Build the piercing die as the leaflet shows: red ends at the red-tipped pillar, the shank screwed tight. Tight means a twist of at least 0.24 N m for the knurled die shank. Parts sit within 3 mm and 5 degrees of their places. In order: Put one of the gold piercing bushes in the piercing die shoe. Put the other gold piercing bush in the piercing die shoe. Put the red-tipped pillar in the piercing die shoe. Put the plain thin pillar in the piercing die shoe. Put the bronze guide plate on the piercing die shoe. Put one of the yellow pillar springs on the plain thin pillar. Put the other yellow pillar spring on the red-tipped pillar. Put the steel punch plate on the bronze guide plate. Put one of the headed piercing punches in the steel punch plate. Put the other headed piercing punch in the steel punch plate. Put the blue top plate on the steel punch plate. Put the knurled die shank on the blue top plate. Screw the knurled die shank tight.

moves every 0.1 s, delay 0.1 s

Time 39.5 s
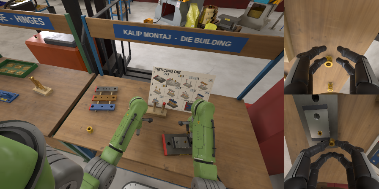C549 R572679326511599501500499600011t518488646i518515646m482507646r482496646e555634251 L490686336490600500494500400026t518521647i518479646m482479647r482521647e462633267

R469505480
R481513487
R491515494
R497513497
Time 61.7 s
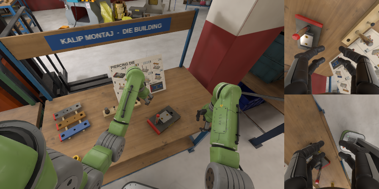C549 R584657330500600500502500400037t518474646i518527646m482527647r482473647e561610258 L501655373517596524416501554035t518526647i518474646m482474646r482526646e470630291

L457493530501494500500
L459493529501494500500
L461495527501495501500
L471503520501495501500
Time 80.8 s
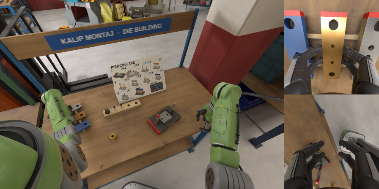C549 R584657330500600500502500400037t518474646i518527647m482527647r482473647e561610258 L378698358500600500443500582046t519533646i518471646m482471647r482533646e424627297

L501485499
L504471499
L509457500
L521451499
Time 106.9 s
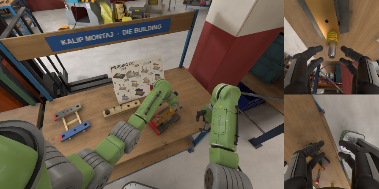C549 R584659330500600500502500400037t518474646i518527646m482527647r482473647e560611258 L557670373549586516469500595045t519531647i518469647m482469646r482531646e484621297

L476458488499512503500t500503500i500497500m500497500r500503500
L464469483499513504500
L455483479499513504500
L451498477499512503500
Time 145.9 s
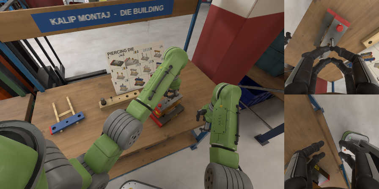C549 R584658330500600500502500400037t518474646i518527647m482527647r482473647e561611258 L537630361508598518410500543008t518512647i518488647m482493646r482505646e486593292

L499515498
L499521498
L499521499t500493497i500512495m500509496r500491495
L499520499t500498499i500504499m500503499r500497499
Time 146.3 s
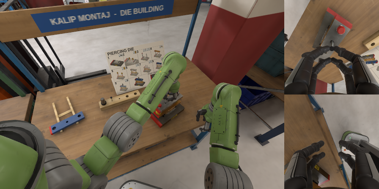C549 R584658330500600500502500400037t518474646i518527647m482527647r482473647e561611258 L537636361508598518410500543008t518512647i518488647m482493646r482505646e486596292

L499516499t500501500i500499500m500499500r500501500
L499509499t500501500m500499500r500501500
Lt500502500i500498500m500498500r500502500
Lt500502500i500497500m500498500r500502500
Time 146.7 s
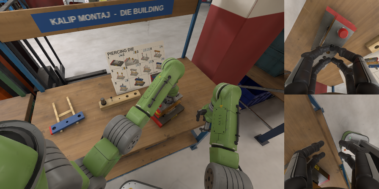C549 R584658330500600500502500400037t518474646i518527647m482527647r482473647e561611258 L537642361508598518410500543011t518514647i518487647m482492646r482506647e485600291

Lt500506500i500494500m500493500r500507500
Lt500509500i500490500m500490500r500512500
Lt500510500i500490500m500491500r500511500
Li500491500r500508500
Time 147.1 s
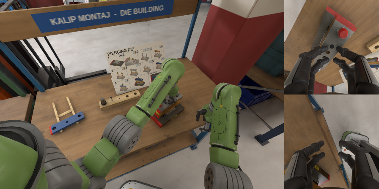C549 R584658330500600500502500400037t518474646i518527646m482527647r482473647e561611258 L537642361508598518410500543023t518520647i518482646m482485646r482514646e485600291

Lt500504499i500494500m500497500
Lt501500500i500499500
Lt500498499i500503499m500503499r500497499
Lt500493499i500509498m500508498r500492497
Lt500491498i500512497m500511496r500488496
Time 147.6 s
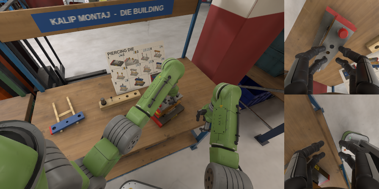C549 R584658330500600500502500400037t518474646i518527646m482527647r482473647e561611258 L537642361508598518410500543030t519524646i518478646m482482646r482518646e485600291

Lt500492498i500511497m500510496r500490496
L499497499i500508498r500493498
L499490499t500499500i500501500m500499501r500501501
L496481500t500504502i500493503m500491504r500509504
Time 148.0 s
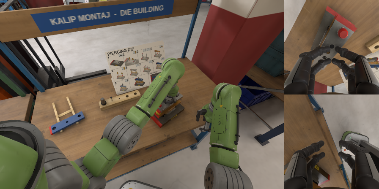C549 R584658330500600500502500400037t518474646i518527646m482527647r482473647e561611258 L537641361508598518410500543009t519515644i518490643m482492642r482508642e485600291

L485474503t500507503i500489504m500486505r500514504
L472474505t500506502i500490503
L460486508m500493501
L451499510
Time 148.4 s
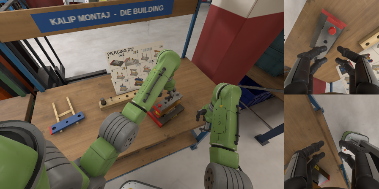C549 R584658330500600500502500400037t518474646i518527647m482527647r482473647e560611258 L529632363509598518410500543026t519521647i518480646m482480647r482520646e482596291

L447507512
L447508512
L448508511
L449508511
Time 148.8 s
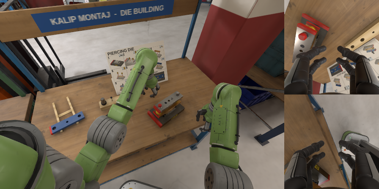C549 R584658330500600500502500400037t518474646i518527647m482527647r482473647e561611258 L508634368509598518410500543028t519522647i518478647m482478646r482521646e474598290

L448508511
L448508511
L448508511
L448508511
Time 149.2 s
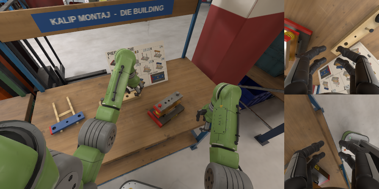C549 R584658330500600500502500400037t518474646i518527646m482527647r482473647e561611258 L486638373509598518410501543028t519522647i518478647m482478646r482521646e465601291

L448508511
L449508511
L451508511
L455510509
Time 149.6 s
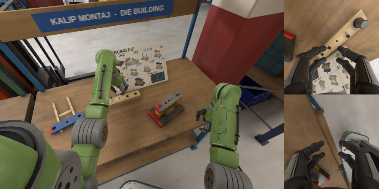C549 R584658330500600500502500400037t518474646i518527647m482527647r482473647e561611258 L465642378509598518410501543028t519522647i518478647m482478646r482521646e458603293

L468514506
L482518503
L493516501
L498511499
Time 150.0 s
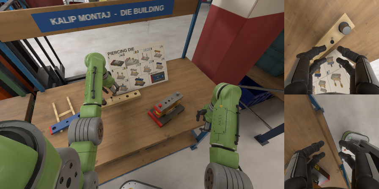C549 R584658330500600500502500400037t518474646i518527647m482527647r482473647e561611258 L453648381509598518410501543028t519522647i518478647m482478646r482521646e453605295

hold
hold
L501499499
hold
hold
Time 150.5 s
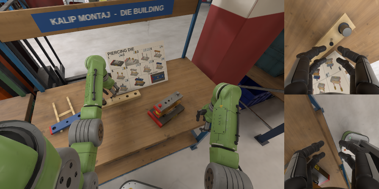C549 R584658330500600500502500400037t518474646i518527647m482527647r482473647e561611258 L453650381509598518410500543028t519522647i518478647m482478646r482521646e453607295

hold
hold
L501499499
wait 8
L500507499
L500514499
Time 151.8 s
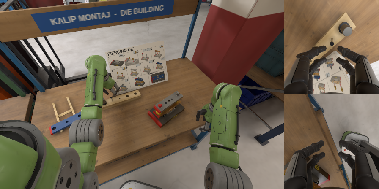C549 R584658330500600500502500400037t518474646i518527646m482527647r482473647e561611258 L453650381508598518410500543028t519522647i518478647m482478646r482521646e453607295

L500517498
L500513499
L500508499
hold
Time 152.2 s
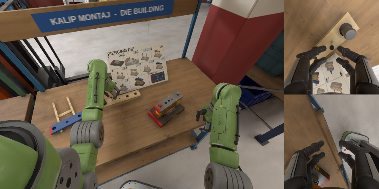C549 R584658330500600500502500400037t518474646i518527646m482527647r482473647e561611258 L453657381509598518410500543028t519522647i518478647m482478646r482521646e453610294

hold
hold
Lt500495500i500505500m500505500r500495500
hold
Lt500495500i500505500
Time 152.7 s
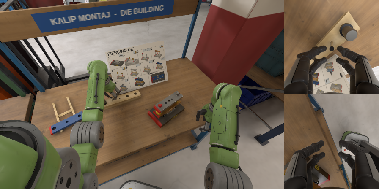C549 R584658330500600500502500400037t518474646i518527647m482527647r482473647e561611258 L453657381508598518410500543024t519520647i518480647m482480647r482520647e453610294

Lt500495500i500505500m500505500r500495500
Lt500495500i500505500m500505500r500495500
Lt500495500i500505500m500505500
Lt500495500i500505500m500505500r500495500
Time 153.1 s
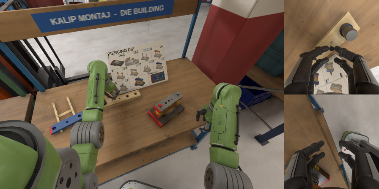C549 R584658330500600500502500400037t518474646i518527647m482527647r482473647e561611258 L453657381508598518410500543012t519514647i518486647m482486647r482514647e453610294

Lt500500499i500501500m500505500r500495500
Lt500500499m500505500r500495500
Li500500499m500505500r500495500
Lm500505500r500495500
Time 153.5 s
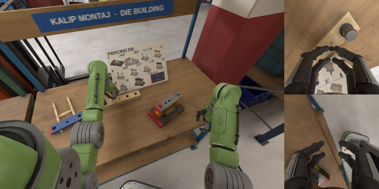C549 R584658330500600500502500400037t518474646i518527646m482527647r482473647e561611258 L453657381508598518410500543011t519513646i518486647m482491647r482509647e453610294

Lt500498500i500505499m500502499r500498499
Lt500495498i500510496m500507496r500494496
Lt500492497i500515495m500511494r500489494
L500495498t500491496i500514494m500511494r500488494
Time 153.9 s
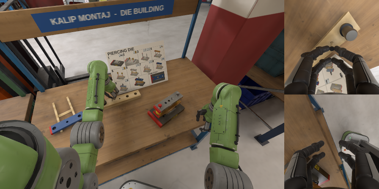C549 R584658330500600500502500400037t518474646i518527647m482527647r482473647e561611258 L453657381508598518410500543009t519513646i518488646m482494646r482506646e453610294

L500487499t500491496i500513495m500511495
L500479499
L500474499
L505472498500498500500
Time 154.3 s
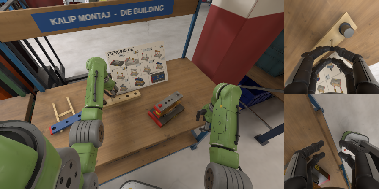C549 R584658330500600500502500400037t518474646i518527646m482527647r482473647e561611258 L453652381508598518410500543008t519512646i518488646m482494645r482506645e453608294

L512471498500495500500
L524473496500492500500
L538479494499490500500e515493500
L548485493499489500500e519498500
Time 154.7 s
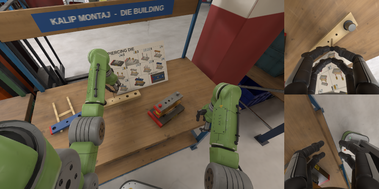C549 R584658330500600500502500400037t518474646i518527646m482527647r482473647e561611258 L460641380507598519406500535008t519512646i518488646m482494645r482506645e455603295

L551487493500489500500
L550487492500489500500
L550487492500488499500
L550486492500488499500
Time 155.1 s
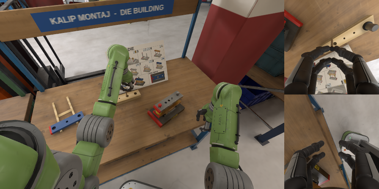C549 R584657330500600500502500400037t518474646i518527647m482527647r482473647e561611258 L481635378503598520402499519008t519512646i518488646m482494645r482506645e463600294

L551487492500489499500
L550487492500489500500
L550487492500489500500
L550486492500488499500
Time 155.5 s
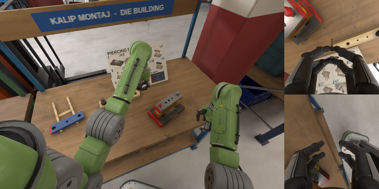C549 R584657330500600500502500400037t518474646i518527647m482527647r482473647e561611258 L502629375500598520400499502008t519512646i518488646m482494645r482506645e472594295

Re500499501 L550487492500488499500e527489510
L550486492500489499500
L550487492500489499500e530486509
L548487492500489499500e531484508
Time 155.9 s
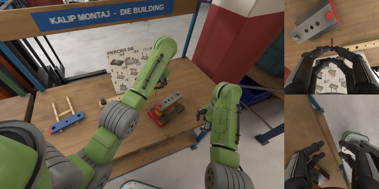C549 R584657330500600500502500400037t518474646i518527647m482527647r482473647e561610258 L523624372497598519401500486008t519512646i518488646m482494645r482506645e483588298

L547488492500489499500e532486508
Re501499501 L540493493501490499500e528493508
L527505494501491500500e519500504
Re501498501 L514513496500494499500e510505502
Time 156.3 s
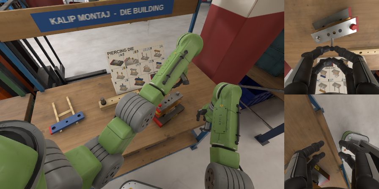C549 R584657330500600500502500400037t518474646i518527647m482527647r482473647e560610258 L541621369494598519404499470008t519512646i518488646m482494645r482506645e496582301

L504513498500497499500
L499508499
hold
L498500499
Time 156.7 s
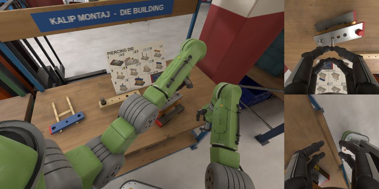C549 R584657330500600500502500400037t518474646i518527647m482527647r482473647e560610258 L544626369493598518406500466008t519512646i518488646m482494645r482506645e498584301

hold
hold
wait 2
L497499500
hold
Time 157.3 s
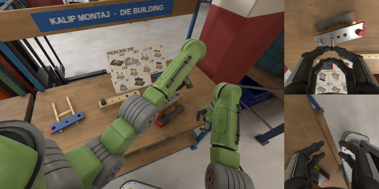C549 R584657330500600500502500400037t518474646i518527647m482527647r482473647e560610258 L544626369493598518406500466008t519512646i518488646m482494645r482506645e498585301

hold
hold
hold
hold
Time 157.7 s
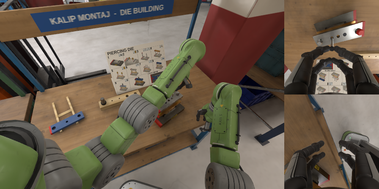C549 R584657330500600500502500400037t518474646i518527646m482527647r482473647e560610258 L543626369493598518406500466008t519512646i518488646m482494645r482506645e498585301

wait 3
L498502499
L499505499
L499506499
L499505499
L499504499
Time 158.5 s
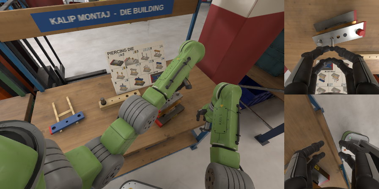C549 R584657330500600500502500400037t518474646i518527646m482527647r482473647e560610258 L543628369493598518406500466008t519512646i518488646m482494645r482506645e498586301

L499503498
L499502498
hold
hold
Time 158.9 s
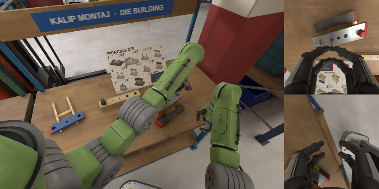C549 R584657330500600500502500400037t518474646i518527647m482527647r482473647e560610258 L543629369493598518406500466008t519512646i518488646m482494645r482506645e498587301

hold
L498506500
L498514500
L498521499
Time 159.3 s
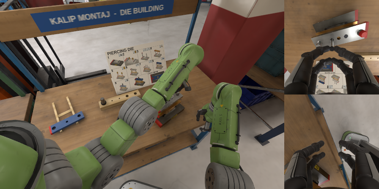C549 R584657330500600500502500400037t518474646i518527646m482527647r482473647e560610258 L543631369493598518406500466008t519512646i518488646m482494645r482506645e498588301

L499523499t500493497i500509497m500508496r500492496
L499521498t500498499i500503499m500503499r500497499
L499515499t500501500i500499500m500499500r500501500
L499508499t500502500m500499500r500501500
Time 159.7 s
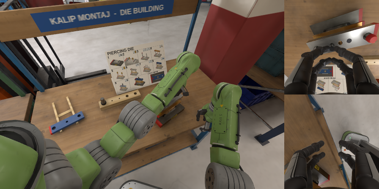C549 R584657330500600500502500400037t518474646i518527647m482527647r482473647e560610258 L543640369493598518406500466009t519513646i518488647m482494646r482506646e497593300

L499502499t500502500i500498500m500498500r500502500
Lt500502500i500497500m500498500r500502500
Lt500505500i500493500m500493500r500507500
Lt500508500i500491500m500489500r500511500
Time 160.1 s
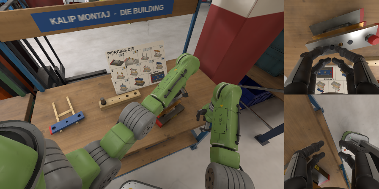C549 R584657330500600500502500400037t518474646i518527647m482527647r482473647e561610258 L543641369493598518406500466012t519515646i518487646m482491646r482509646e497594300

Lt500509501i500490501m500490501r500510501
Lt500505501i500492501
Lt500501500i500493501
Lt500499500i500497501m500498500r500502500
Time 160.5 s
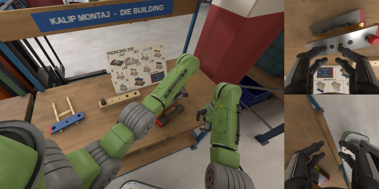C549 R584657330500600500502500400037t518474646i518527647m482527647r482473647e561610258 L543641369493598518406500466028t519523647i518479646m482481647r482519647e497594300

Lt500497499i500503500m500503499r500497499
Lt500494498i500509498m500508497r500491497
Lt500491497i500514496m500513495r500487495
L498498499
L498490499500501500500t500498500i500504499m500503499r500498499
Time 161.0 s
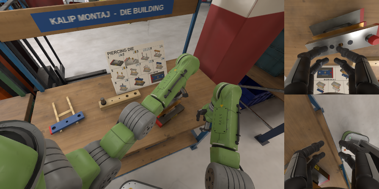C549 R584657330500600500502500400037t518474646i518527647m482527647r482473647e560610258 L543642369493598518406500466016t519517645i518485644m482487644r482512644e497594300

L495481499500503500500t500505502i500493502m500492503r500508503
L484474499499508499500t500508503i500488504m500486505r500514505
L471474498498512499500t500506502
R498499499 L457485498497513499500t500509501i500489502m500488502r500512502
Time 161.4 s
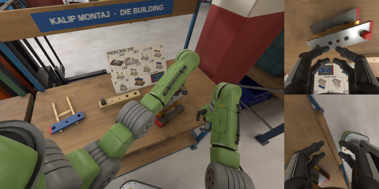C549 R583657330500600500502500400037t518474646i518527647m482527647r482473647e560610258 L541635369495598518404500472018t519518646i518485645m482486645r482514645e495592300

L447498498497513500500t500512500i500487500m500486500r500514500
L443507498497513500500t500516500i500483500m500483500r500517500
L443509497497512500500t500516500i500483500m500483500r500517500
L443509497497512501500
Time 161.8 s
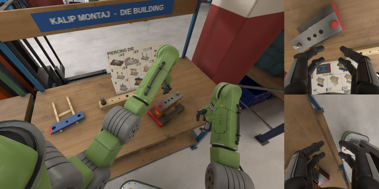C549 R584657330500600500502500400037t518474646i518527646m482527647r482473647e561610258 L522633368499599516400501490045t519531647i518470646m482470647r482530647e483595296

L444509497497512501500
L444509498497512501500
L443509497497512501500
L444509496498512501500
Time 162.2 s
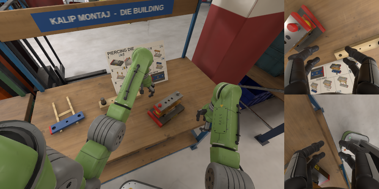C549 R584657330500600500502500400037t518474646i518527647m482527647r482473647e561610258 L499636368501599512400501507067t519542647i518459647m482458647r482542647e471601292

L444509495498512501500
L445508494498512501500
L445509492498512501500
L446509490498511501500
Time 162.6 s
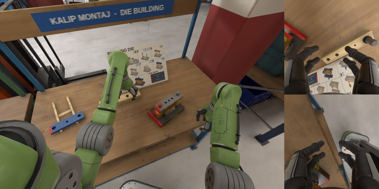C549 R584657330500600500502500400037t518474646i518527647m482527647r482473647e561610258 L476640366503600509403501525068t519542647i518458647m482458647r482542647e462604289

L447508489498511502500
L447508487498512502500
L447509485498512502500
L448508483498512501500
